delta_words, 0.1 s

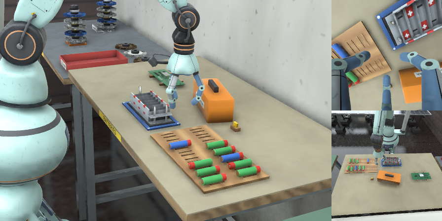R 59 534 1344, -2 100 0, 55 1 83, 65, tips 0 -46 146, 33 19 147, -33 19 147. Base. Camera 629, 1 39 92, 100 -2 0

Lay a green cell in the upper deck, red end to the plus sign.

R right 28 down 1 near 37 tipnear 1 ccw 19 close 21t500512500i489494500m510494500 B500500500
